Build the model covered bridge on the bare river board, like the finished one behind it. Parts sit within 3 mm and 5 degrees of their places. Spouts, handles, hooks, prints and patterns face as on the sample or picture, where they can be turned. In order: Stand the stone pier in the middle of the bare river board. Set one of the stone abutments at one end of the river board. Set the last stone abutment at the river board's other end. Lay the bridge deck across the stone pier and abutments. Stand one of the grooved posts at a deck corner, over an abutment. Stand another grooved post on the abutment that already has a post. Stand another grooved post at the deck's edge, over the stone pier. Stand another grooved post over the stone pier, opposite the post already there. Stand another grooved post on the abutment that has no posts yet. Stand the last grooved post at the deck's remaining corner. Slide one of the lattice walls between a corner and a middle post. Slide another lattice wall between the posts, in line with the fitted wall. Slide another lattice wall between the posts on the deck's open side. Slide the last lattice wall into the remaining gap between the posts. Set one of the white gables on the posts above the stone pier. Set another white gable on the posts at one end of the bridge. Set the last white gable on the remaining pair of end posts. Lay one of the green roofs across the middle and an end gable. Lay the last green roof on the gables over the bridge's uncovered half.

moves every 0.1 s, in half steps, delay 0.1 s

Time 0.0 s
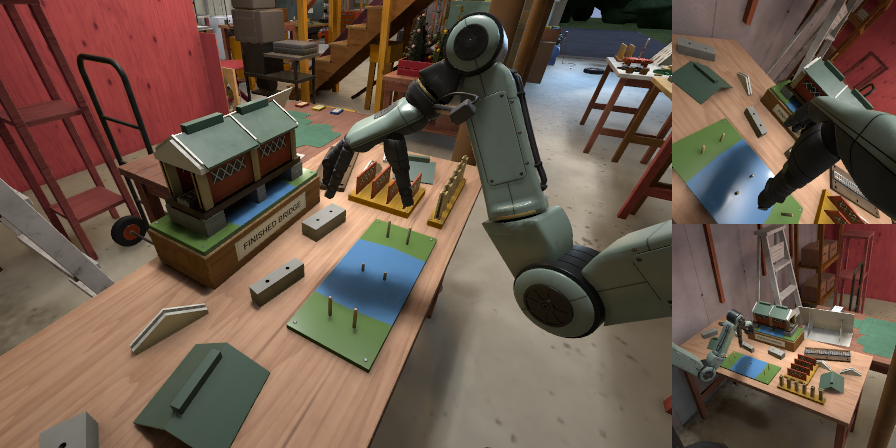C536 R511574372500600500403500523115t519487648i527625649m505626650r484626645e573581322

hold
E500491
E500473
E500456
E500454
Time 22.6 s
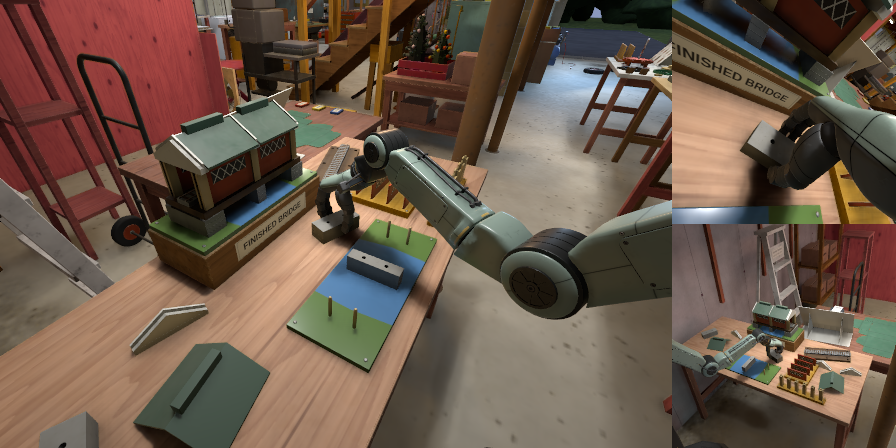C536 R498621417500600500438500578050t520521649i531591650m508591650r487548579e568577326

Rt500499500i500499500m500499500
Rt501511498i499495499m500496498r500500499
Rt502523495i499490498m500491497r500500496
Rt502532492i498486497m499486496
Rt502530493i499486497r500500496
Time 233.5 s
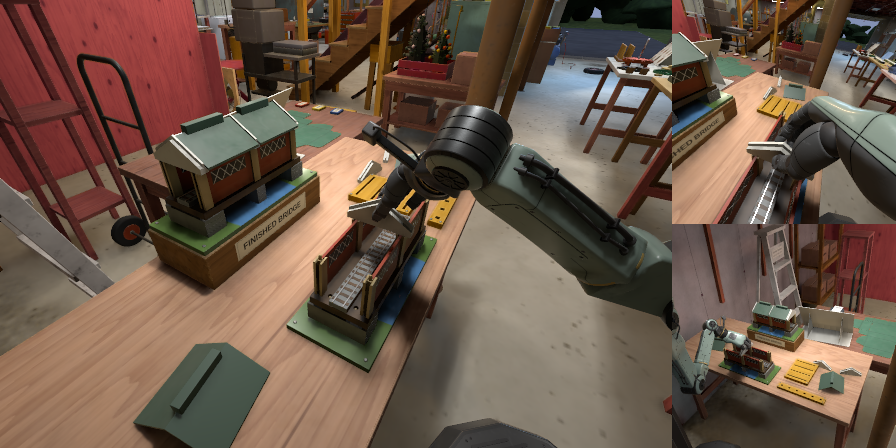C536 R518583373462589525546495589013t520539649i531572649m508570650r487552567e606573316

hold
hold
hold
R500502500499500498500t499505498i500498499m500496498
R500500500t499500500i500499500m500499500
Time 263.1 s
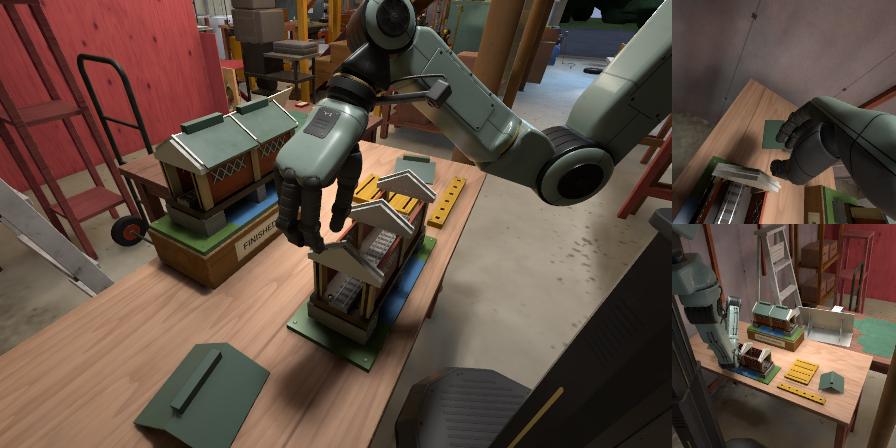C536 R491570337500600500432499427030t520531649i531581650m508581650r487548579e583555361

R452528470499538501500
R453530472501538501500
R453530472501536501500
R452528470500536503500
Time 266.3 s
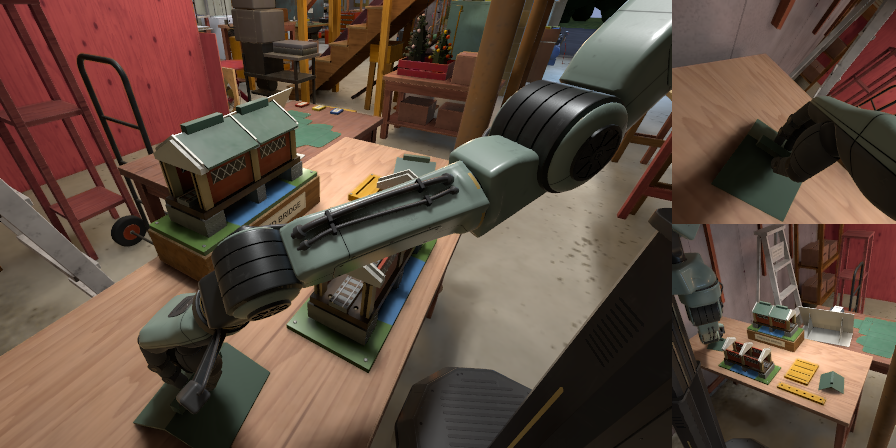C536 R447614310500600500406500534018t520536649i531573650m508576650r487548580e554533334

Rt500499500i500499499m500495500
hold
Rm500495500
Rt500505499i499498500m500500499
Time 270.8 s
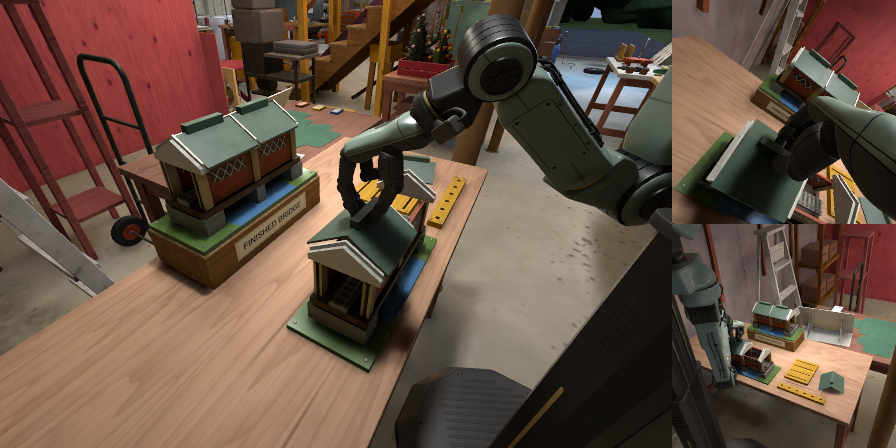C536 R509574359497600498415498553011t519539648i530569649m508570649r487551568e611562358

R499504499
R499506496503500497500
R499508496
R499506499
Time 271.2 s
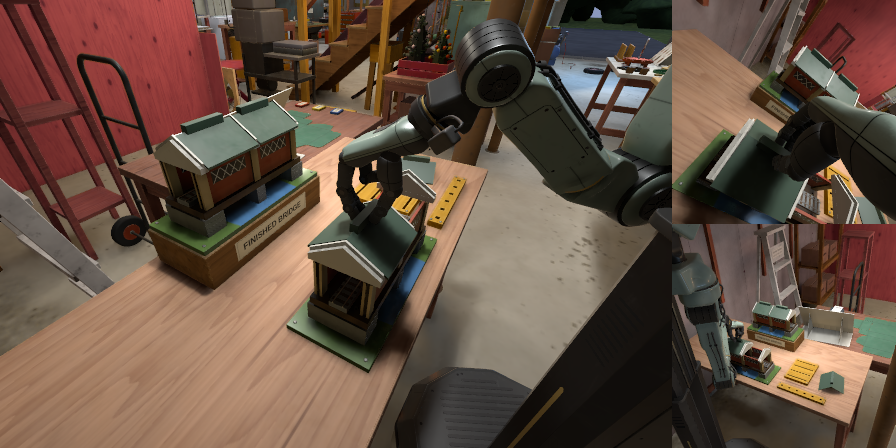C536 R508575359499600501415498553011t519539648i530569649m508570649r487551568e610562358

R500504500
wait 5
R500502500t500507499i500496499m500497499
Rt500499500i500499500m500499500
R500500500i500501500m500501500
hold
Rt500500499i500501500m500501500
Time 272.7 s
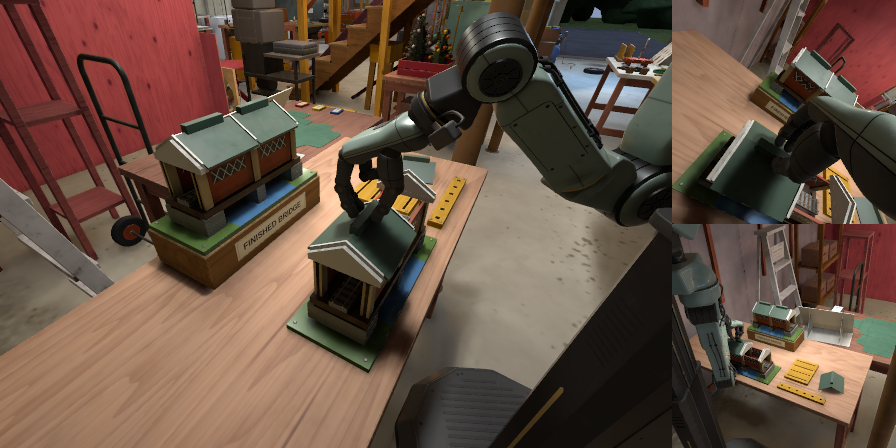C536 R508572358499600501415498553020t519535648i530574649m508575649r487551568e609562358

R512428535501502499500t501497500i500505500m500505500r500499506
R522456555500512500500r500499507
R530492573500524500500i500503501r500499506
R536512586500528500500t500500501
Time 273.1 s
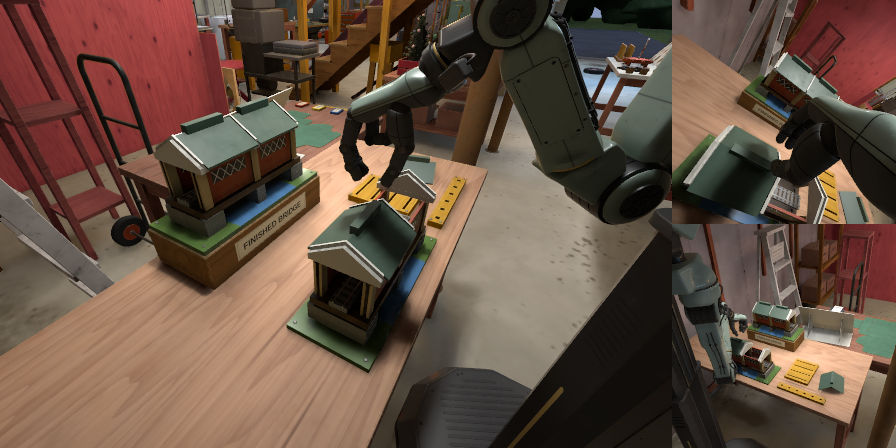C536 R512561368498600501419498558029t520532648i530579649m508580649r487549576e604561358

R540520593500526497500
R541522597501526499500r500500501
R540524599501526499500
R540524599500526500500
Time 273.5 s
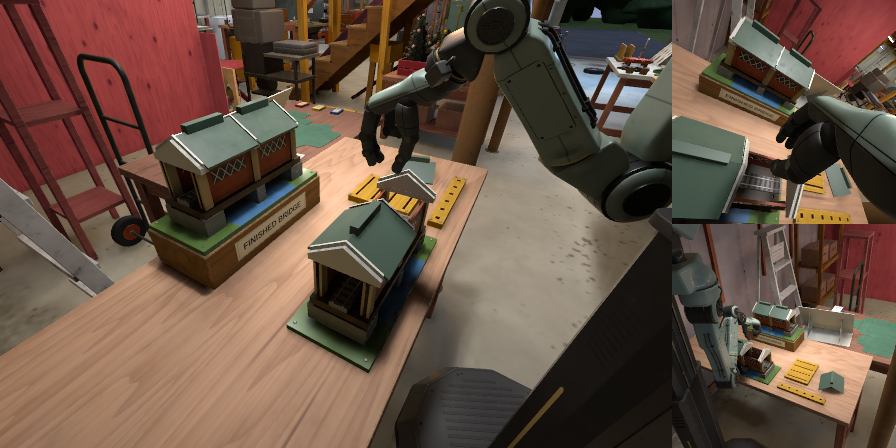C536 R521565389499600501432499574030t520532649i530581650m508581649r487549579e610562361

R541524600500526500500
R541524600503526500500
R540524599503526500500
R540524599501526499500
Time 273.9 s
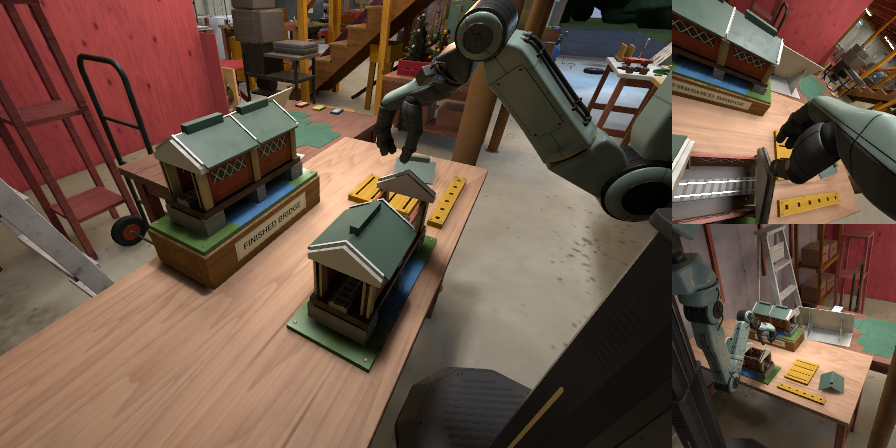C536 R530570411499600500448500586030t520532649i530581650m508581649r487549579e615562362

R540524599501526499500
R540526599503526500500
R540524599503526500500
R541524600501526499500
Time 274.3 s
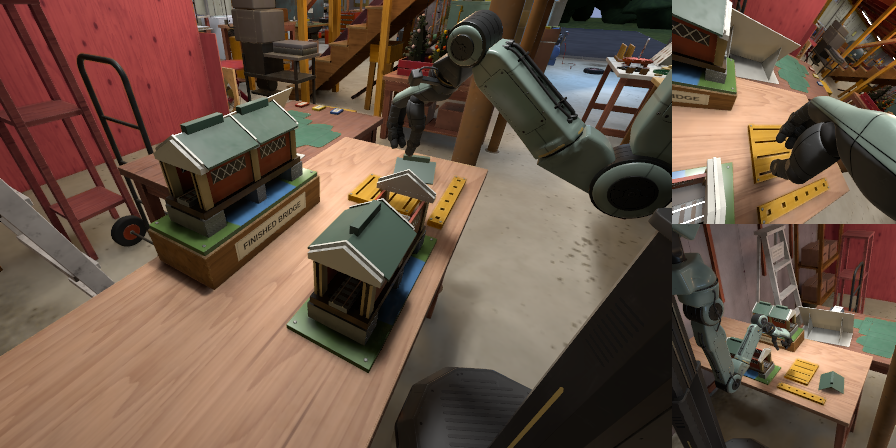C536 R539576433499600500466500594030t520532649i530581650m508581649r487549579e615562364

R541524600501526499500
R540524599503526500500
R538522600503526500500
R540524599501526499500
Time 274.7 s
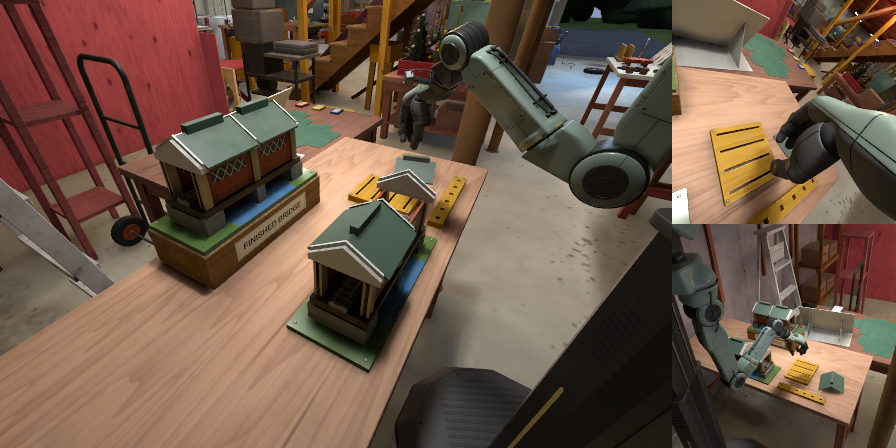C536 R548581455499600499485501599030t520532649i530581650m508581649r487549579e611561369

R540524599501526499500
R540522601503526500500
R540522601503526500500
R540524599501526499500
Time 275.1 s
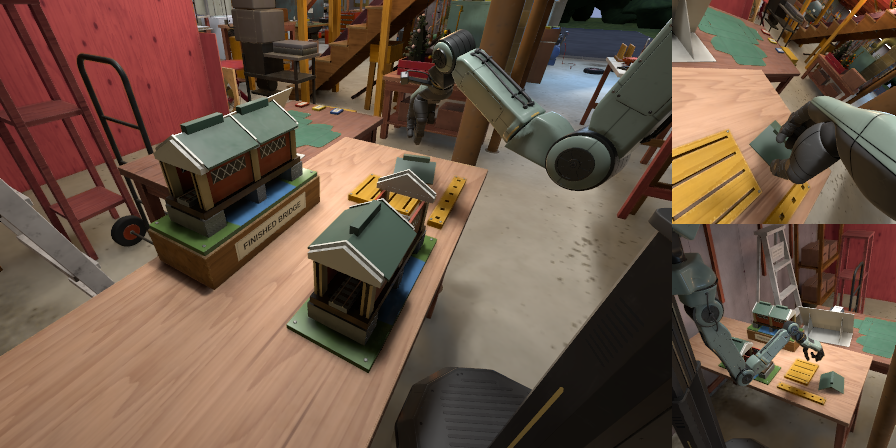C536 R557586477499600499505501600030t520532649i530581650m508581649r487549579e606559380

R538524597501526499500
R532526584501526499500
R527530567503524500500
R520548549503514500500
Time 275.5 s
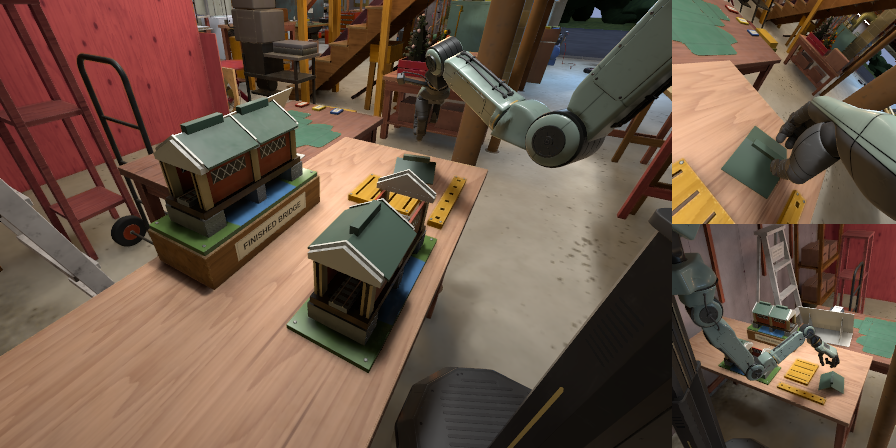C536 R565591497500600499525502597030t520532649i530581650m508581649r487549579e602555393

R514564536
R507562520
R501546507
R497524500
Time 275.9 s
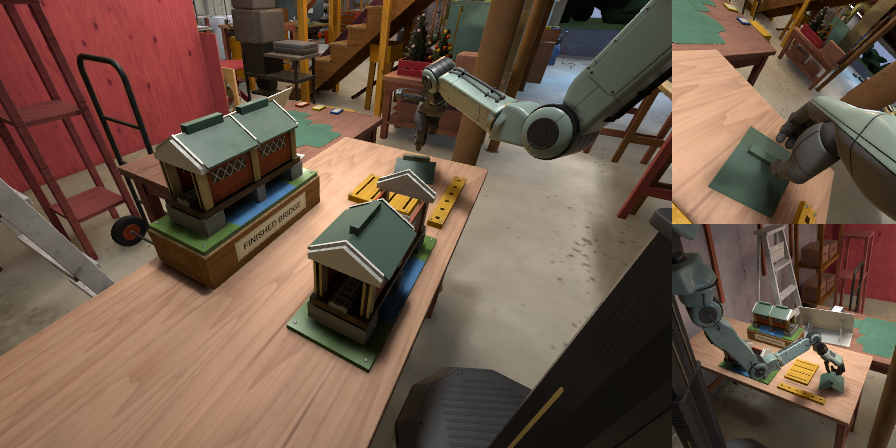C536 R568604504500600499529501596030t520532649i530581650m508581649r487549579e602553397

hold
hold
hold
hold
R501514499
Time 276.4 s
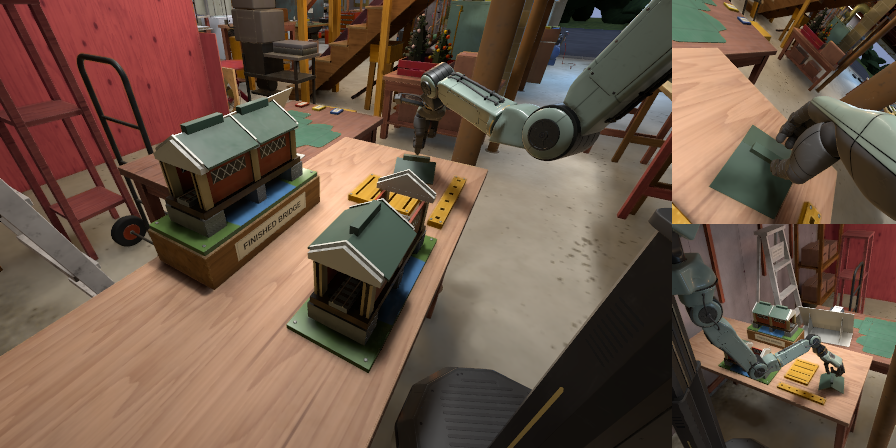C536 R568606503500600500529500596030t520532649i530581650m508581649r487549579e602554397

R500528497501500499500t500503500i500497500m500499501
R500534497t500506500i500494500m500496501
R501532499i500494499
R501524501t500506500i500493500m500494500
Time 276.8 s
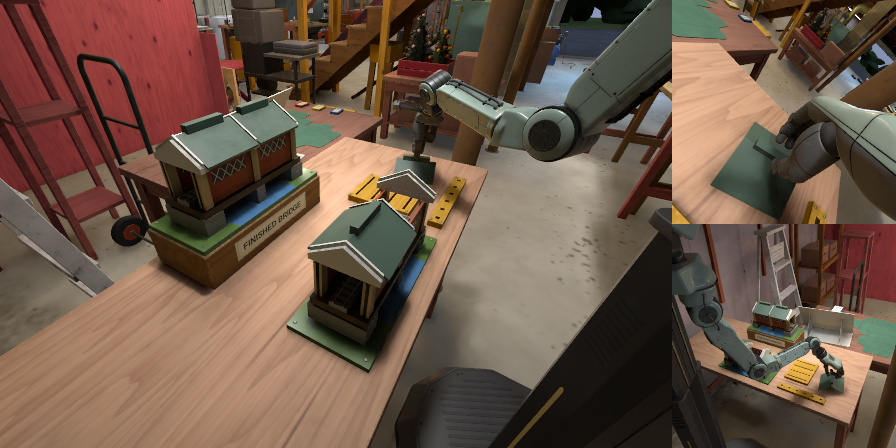C536 R568611503500600500529500596025t520534649i530578650m508579650r487549579e602554396

R500516500t500505500i500494500m500494500
Rt500505500m500494500
Rt500500499i500499499m500494499
Rt500503499i500497499m500498499
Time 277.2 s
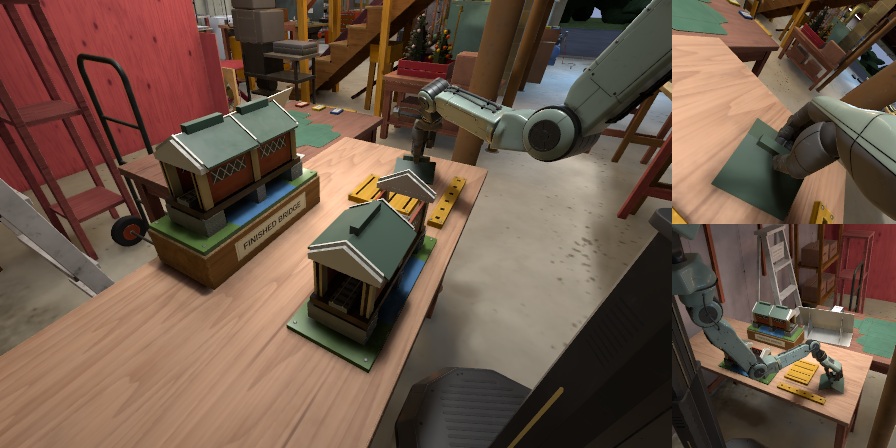C536 R568614503500600500528500596013t520540649i530572651m508573651r487549579e602554396

Rt500509497i500495498m500497498r500500499
Rt501516496i499493498m500495497r500500496
Rt502518495i499492498m499493497
Rr500500496
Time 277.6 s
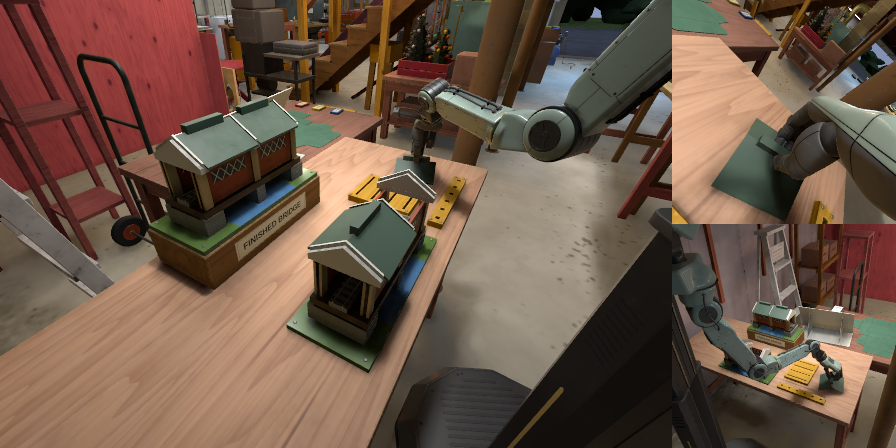C536 R568614503500600500529500596011t519540649i531571650m508571650r487549578e602554396

Rt502516495i499491497r500500497
R500496500r500500497
R500480500r500500497
R500458500r500501497
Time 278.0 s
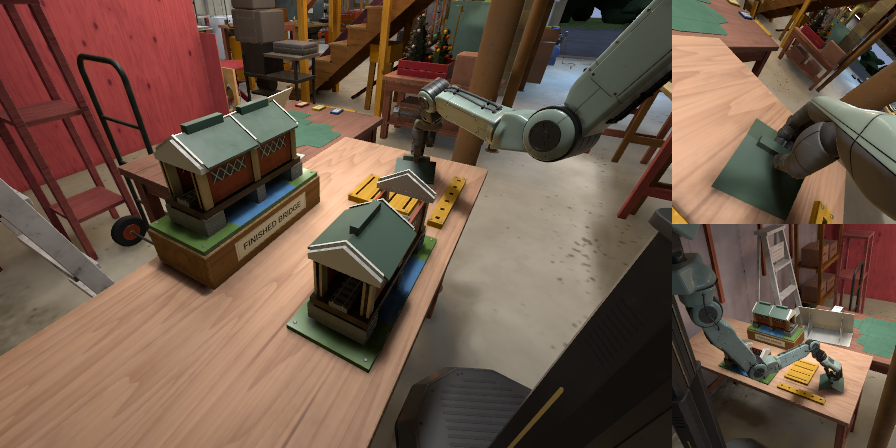C536 R568614503500600500529500596011t519541649i531570650m508571650r487549573e602554396

R500432497
R498410491r500501497
R494400484
R491398478
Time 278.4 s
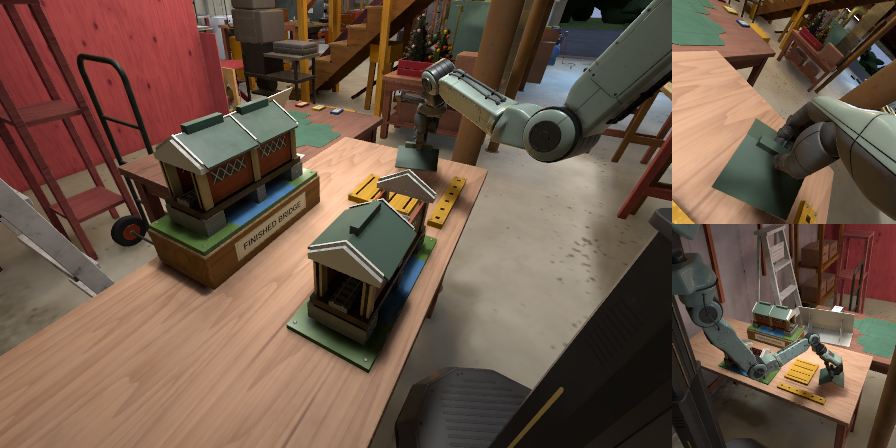C536 R567600502500600501529499596011t519541649i531570650m508571650r487550570e602554396

R488400468i498492497r500501498
R484406458
R480414445
R477422435499496499500
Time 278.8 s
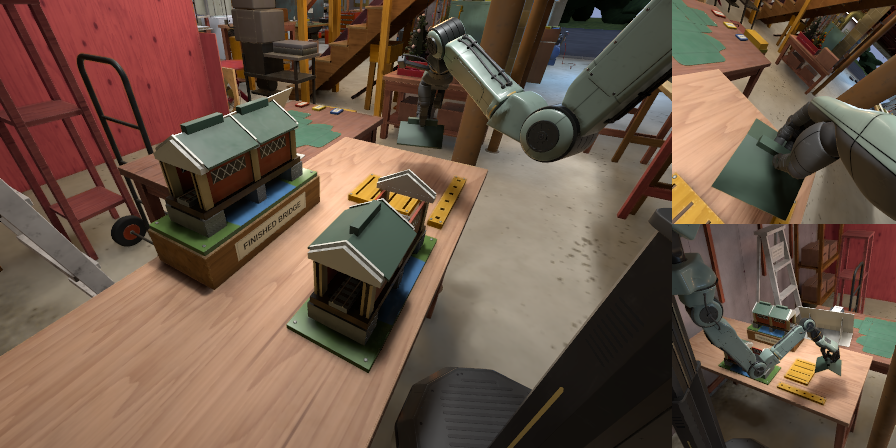C536 R565578495500600501529499596011t519541649i531570650m508571650r487551567e600554395

R475442436499486499500
R478458442497474500500
R479468444497466500500
R479474441499464499500
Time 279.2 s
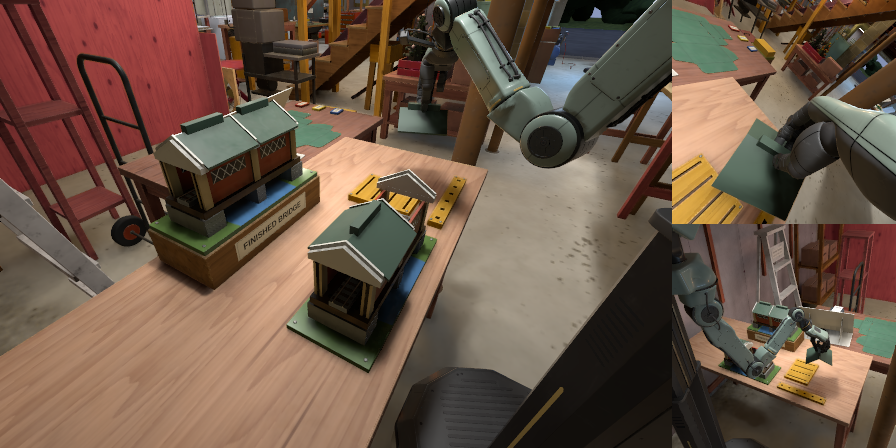C536 R560564481500600501518499598011t519541649i531570650m508571650r487551567e599555391

R478478434499462499500
R473482425499462499500
R469488418499464499500
R465490410499464499500
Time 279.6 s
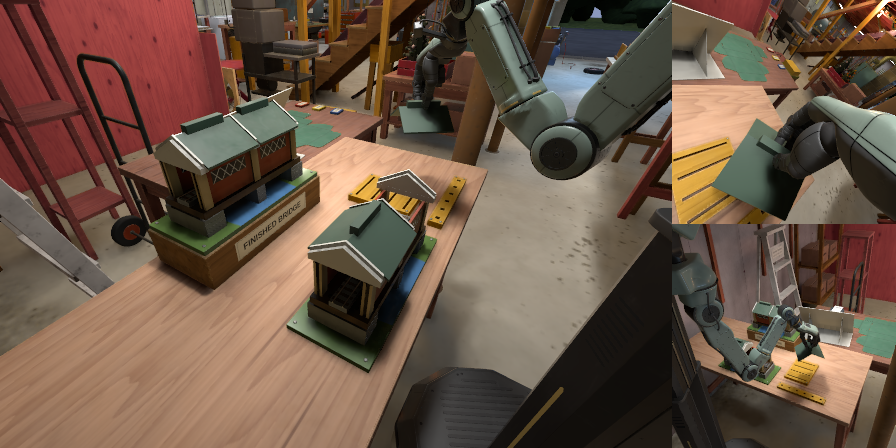C536 R555559467501600501490499599011t519541649i531571650m508571650r487551567e602558384

R464494406499464499500
R463500402500464500500
R465502400499466501500
R463500399497466500500
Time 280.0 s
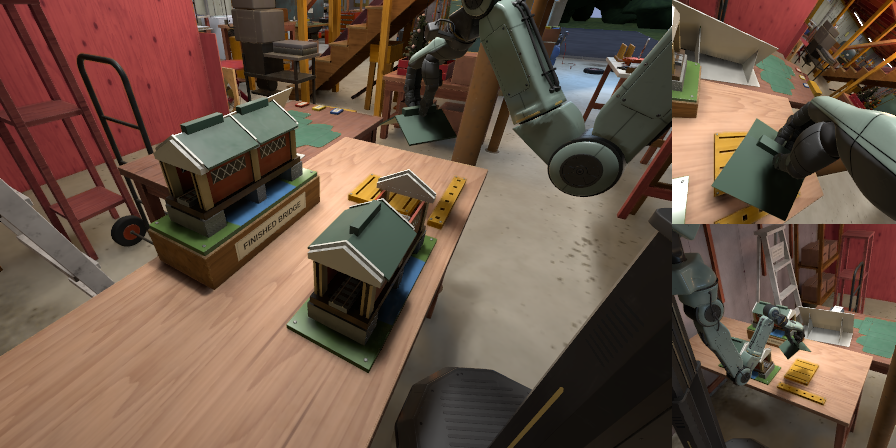C536 R547558446502600503463498593011t519541649i531571650m508571650r487551567e606560374

R463500399499466499500
R463500399499466499500
R463500399497468500500
R463502399497466500500
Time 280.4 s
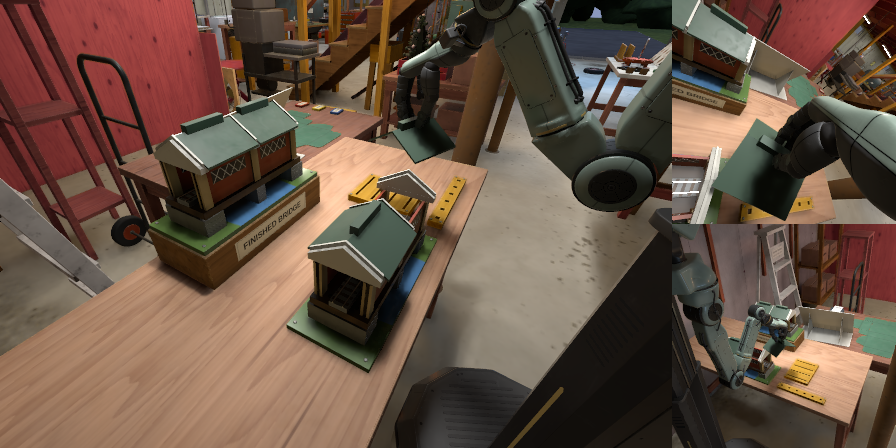C536 R539558424502600504441498581011t519541649i531570650m508571650r487551567e610562367

R463502399497466500500
R464502403497466500500
R470504422499466499500
R478510442500470500500
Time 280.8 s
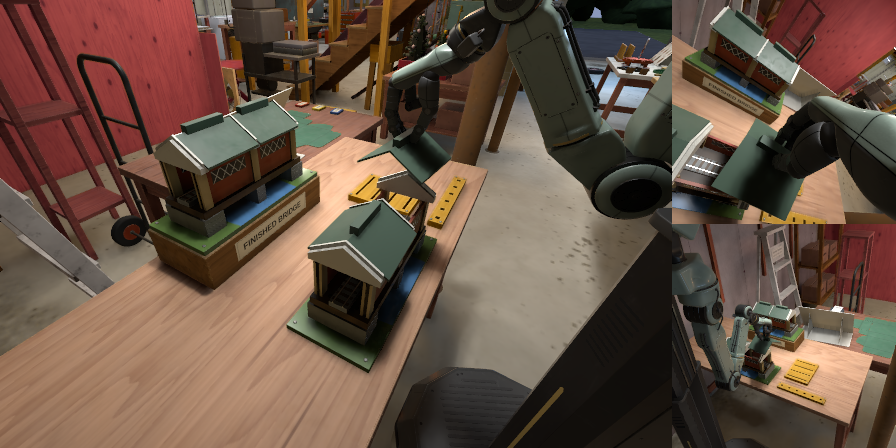C536 R531558402502600504423499563011t519541649i531570650m508571650r487551567e613562363

R481534452499482501500
R484554458
R492552473
R496540490
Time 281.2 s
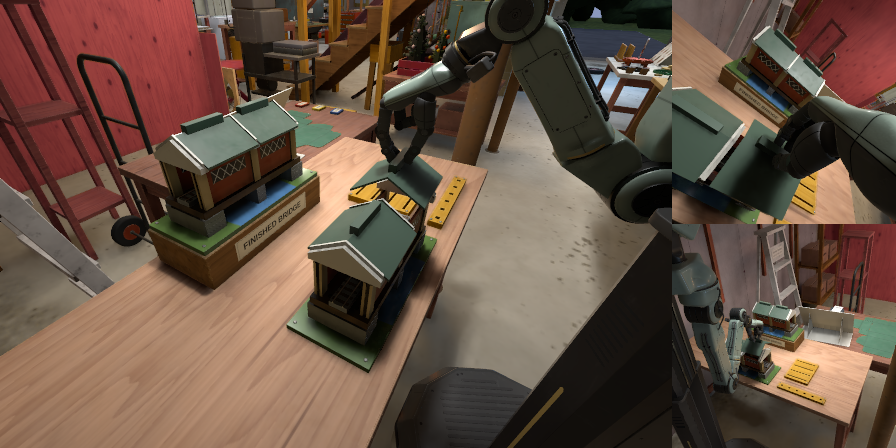C536 R527565390502600504414500551011t519541649i531570650m508571650r487551567e618562360

R499522499
hold
hold
R500500500
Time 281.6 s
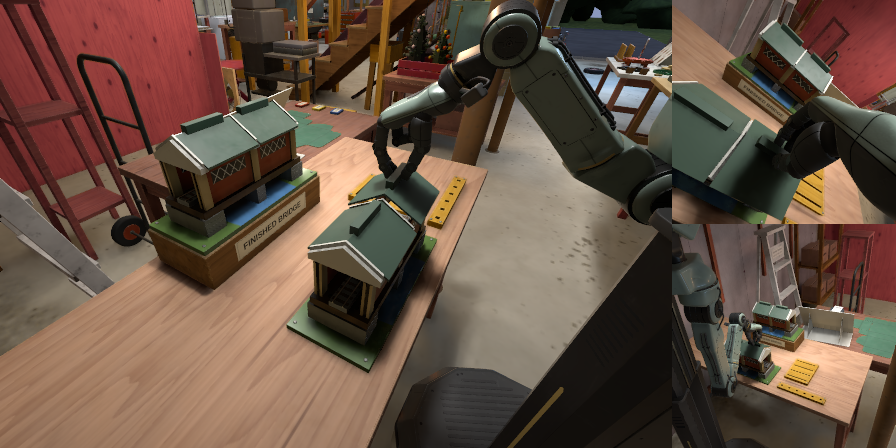C536 R526571389502600504414500551011t519541649i531570650m508571650r487551567e622562359

hold
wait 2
R500494500
R501490499503502500500
R500492497506502500500
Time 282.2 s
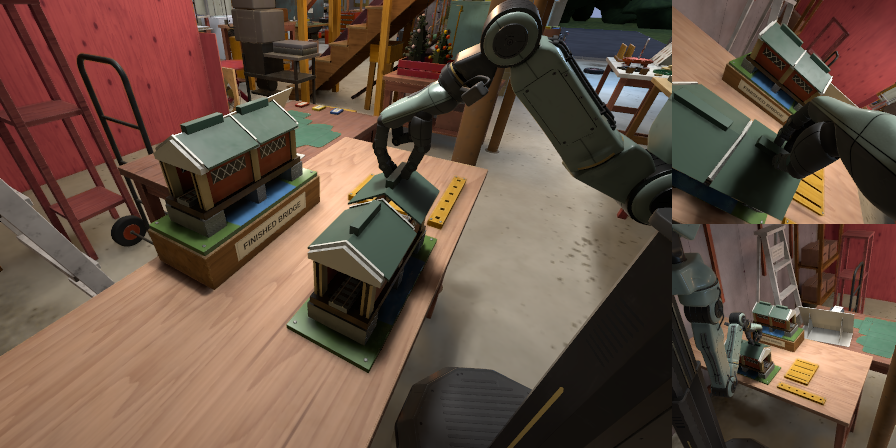C536 R526570389502600504414499552011t519541649i531570650m508571650r487551567e622562359

R502496496506502500500
hold
Rt503516495i498491497r500501500
hold
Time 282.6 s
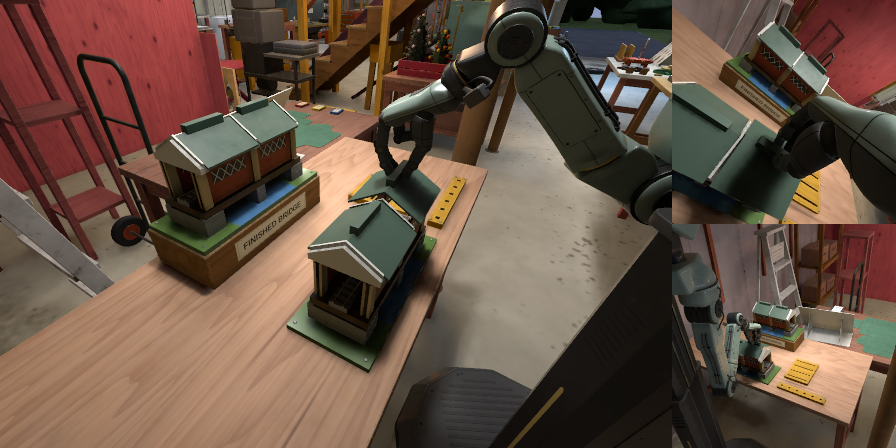C536 R527569388501600507415497553011t519541649i531570650m508571650r487551567e623562359

hold
hold
R500506500
R500510500503500500500
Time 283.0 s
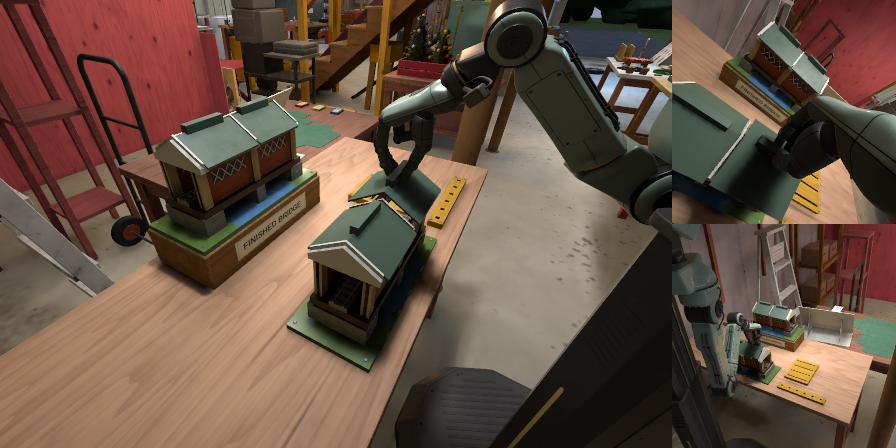C536 R527569389501600507415497553011t520541649i530571650m508571650r487552567e623562359

R500512500
R500512500501500499500
R499508499
R497502497
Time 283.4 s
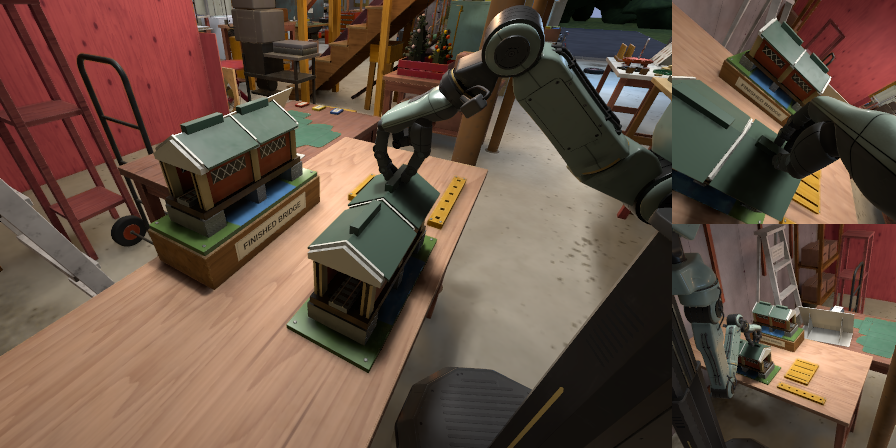C536 R527572389502600509415497553011t520541649i530571650m508571650r487552567e624562359

R497500497499502501500
R500502500497502503500
R501504501497500503500
R503504503496500504500
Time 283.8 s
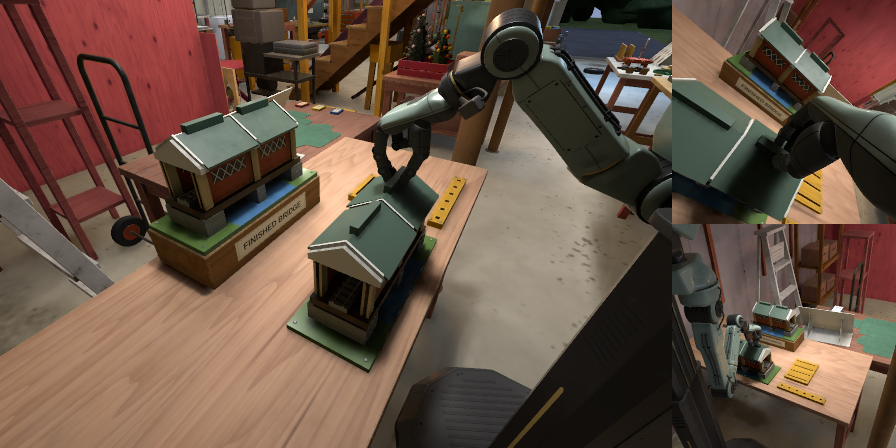C536 R526572388501600507416497553011t520541649i530571650m508571650r487552567e625562359

R503506503
R503508503499500501500
R501508501
R501508501
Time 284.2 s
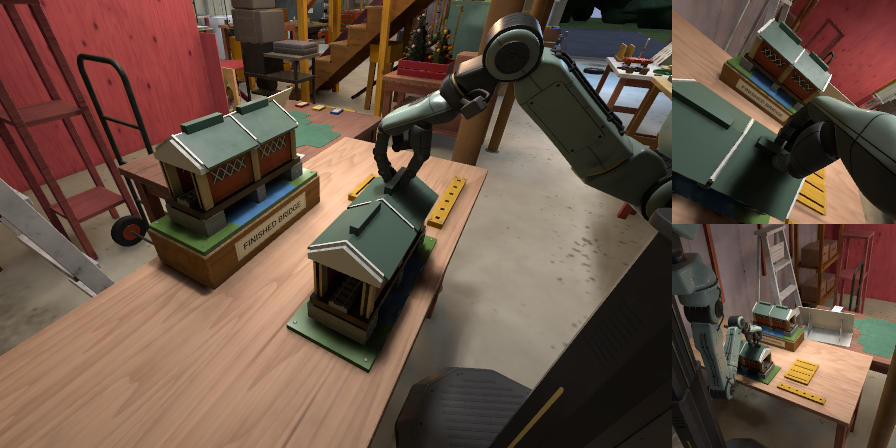C536 R526573389499600505415496553011t520541649i530570650m508571650r487552567e626562358

hold
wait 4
R501496501
R503484500
R500478500
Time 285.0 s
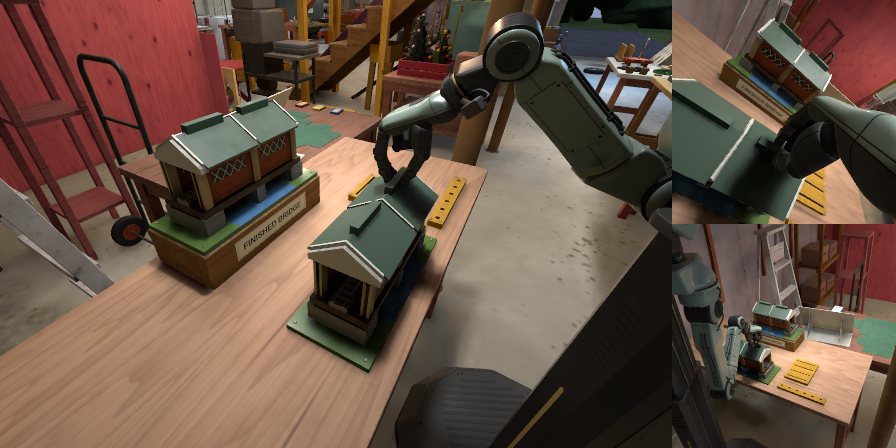C536 R527573389499600505415497553011t520541649i530570650m508571650r487552567e626562359

R499480499501500501500
hold
R501496499
hold
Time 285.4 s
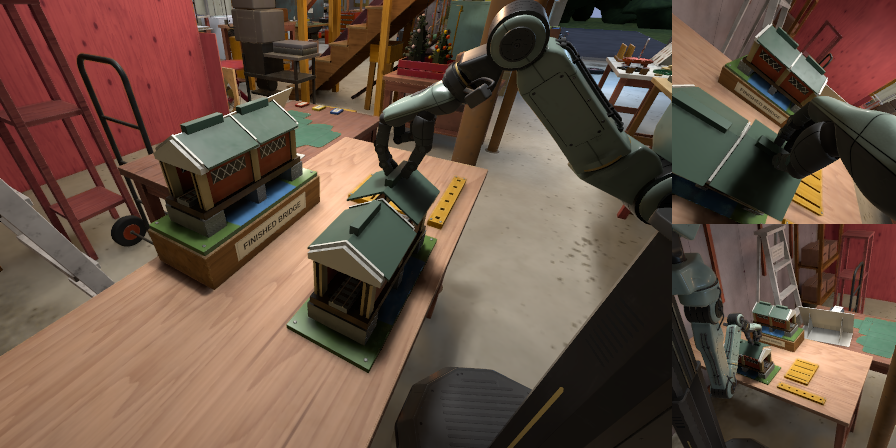C536 R527569389499600506415496553011t520541649i530571650m508571650r487552567e625562359

hold
hold
R500506500500498497500
R500512500500496494500
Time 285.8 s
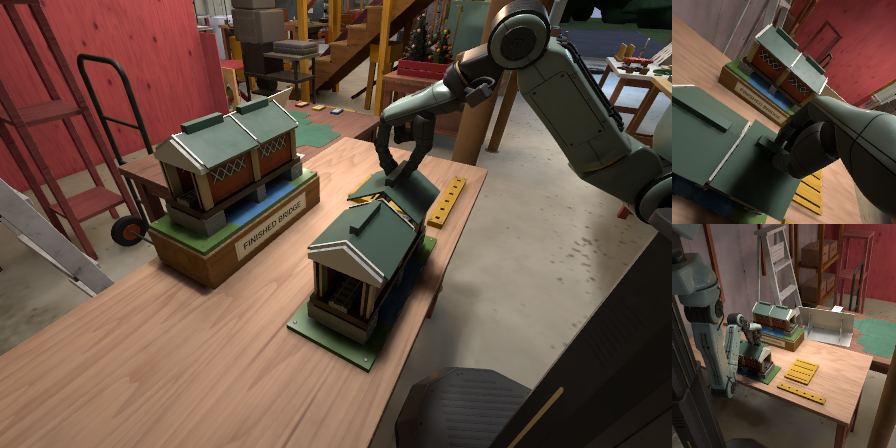C536 R527569389499600506415496553011t520541649i530571650m508571650r487552567e625562359

R500512500502496496500
R499510499503498497500
R499506496
R499504496
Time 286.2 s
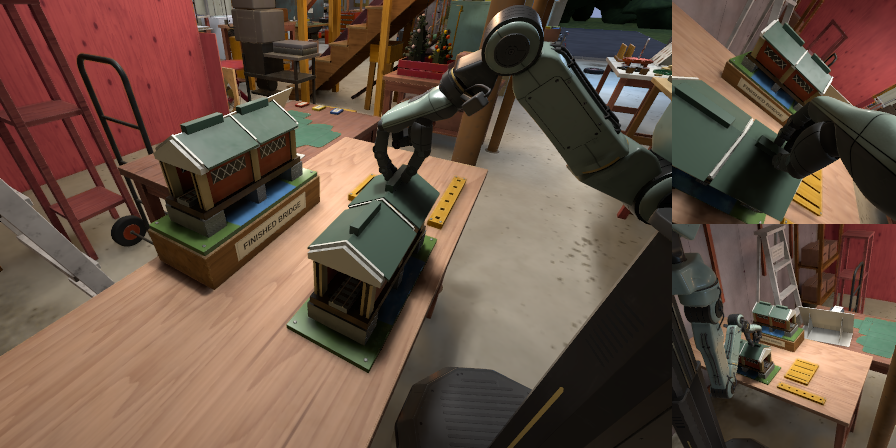C536 R527572388502600507414498551011t520541649i530571650m508571650r487552567e624562359

R499502499499500501500
R500502500497500503500
R501502501497500503500
R501504501494500503500t501516495m500493497
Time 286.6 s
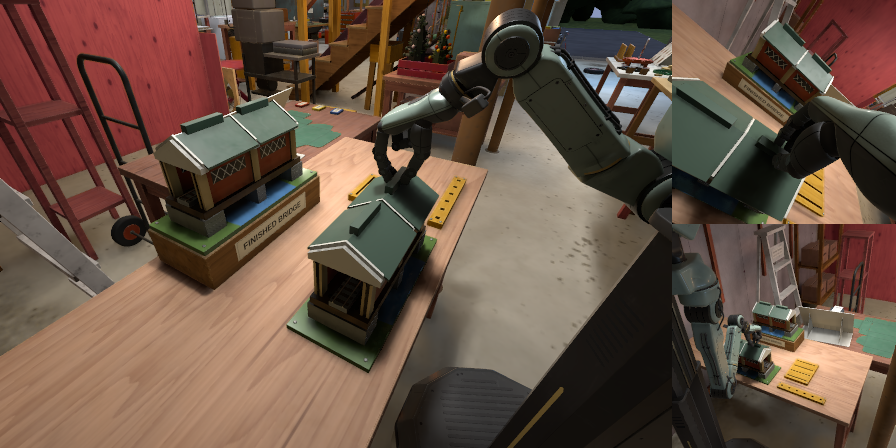C536 R526573388501600506414498551011t520541649i530571650m508571650r487552567e625562359

R503506503
R501508504499500501500
R501506501
R501504501
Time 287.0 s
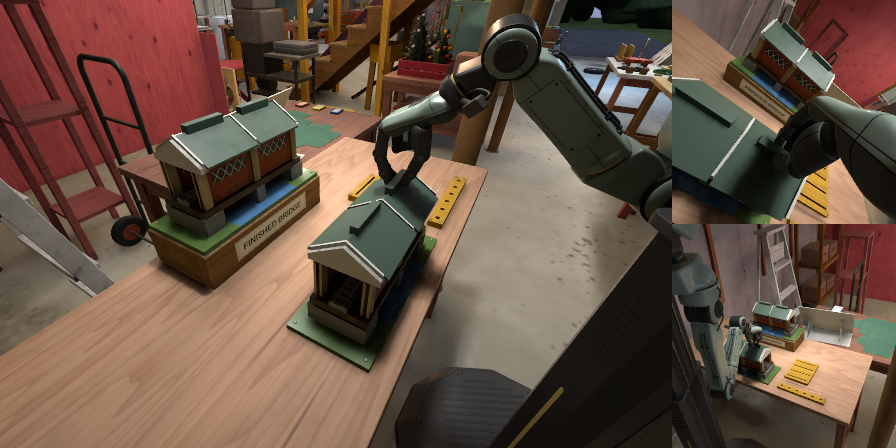C536 R527574389499600503414498551011t520541649i530570650m508571650r487552567e626562358

R500504500
R500504500
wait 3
Rt501508498i499495499m500497499
R500502500t500499500i500499500m500499500
Ri500501500m500501500
hold
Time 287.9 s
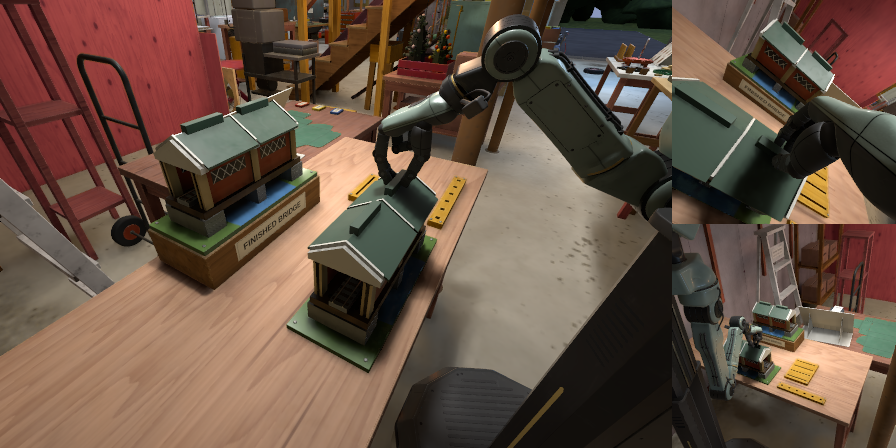C536 R527574389499600503414498551013t520539649i530571650m508571650r487552567e627562358

R501500499t500500499i500501500m500501500
R501496499t500499500i500501500m500502500
R501480501t500495500i500505500m500505500r500500501
R500460500t500498500i500502499m500502499r500498504
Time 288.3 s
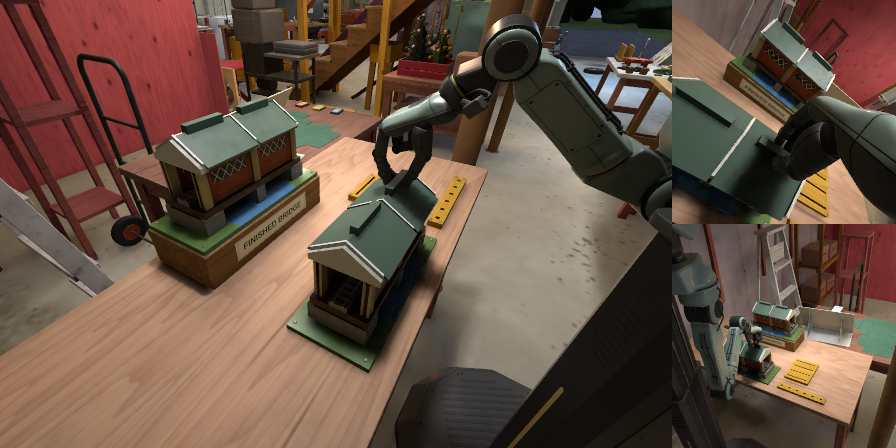C536 R527574388500600503414498551016t519538649i531573650m508574650r487552567e627562358

R500442500t500496500i500504500m500504500r500498505
R500432500t500495500i500506500m500506500r500498507
R499442501t500492500i500509500m500509500r500499506
R499460501t500490500i500511500m500511500r500499506
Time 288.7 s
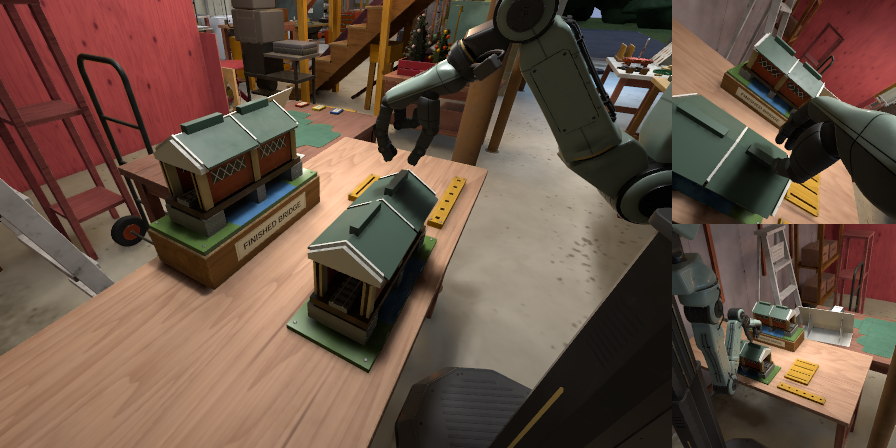C536 R527560389499600504414497551027t519533649i530579650m508580650r487549574e619562360

R500480500t500489500i500511500m500511500r500499504
Rt500489500i500511500m500511500r500499503
Rt500488500i500511500m500511500
Rt500490500i500509500m500509500r500500501
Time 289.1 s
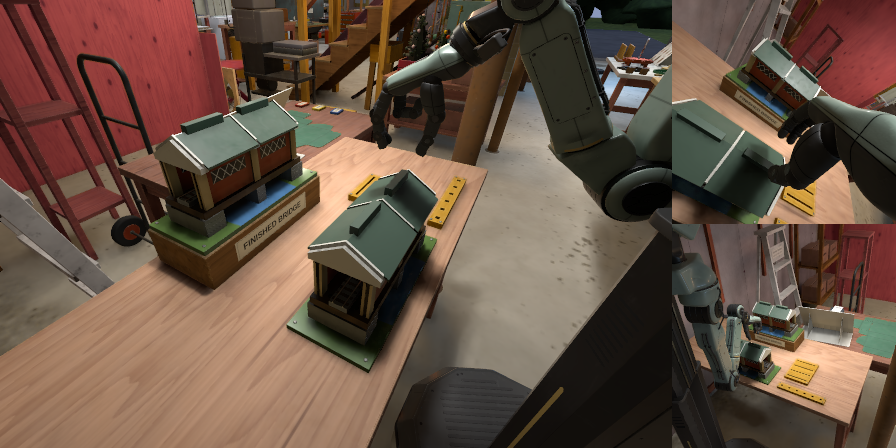C536 R527557389499600503414498551054t519520649i531593650m508593650r487548579e613562361

Ri500506500
hold
hold
R500498500
hold
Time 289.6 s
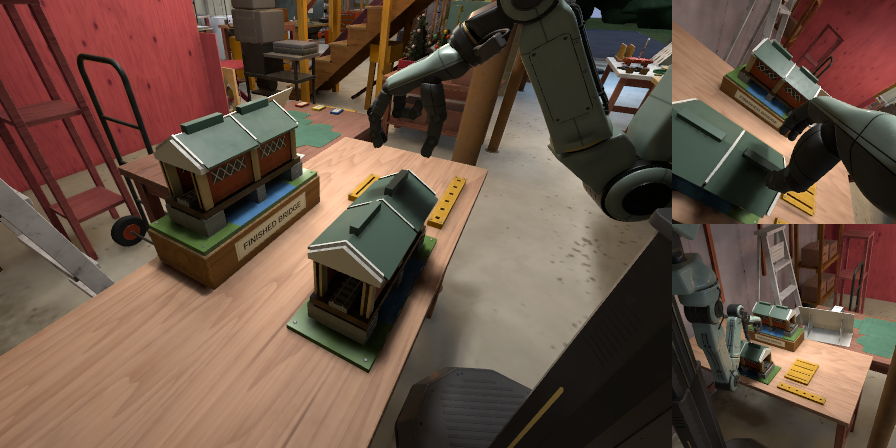C536 R527557389499600503414498551069t519512649i531600650m508601650r487548579e613562361

hold
hold
hold
hold
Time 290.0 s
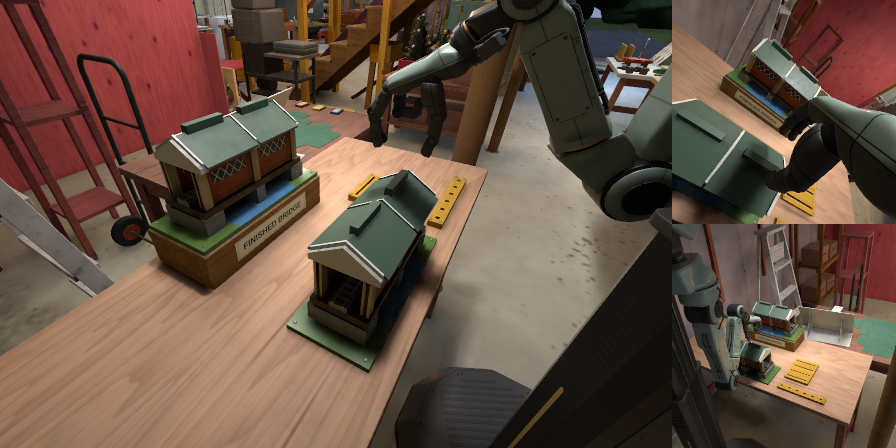C536 R527557389499600503414498551069t519512649i531600650m508601650r487548579e613562361

hold
hold
hold
hold
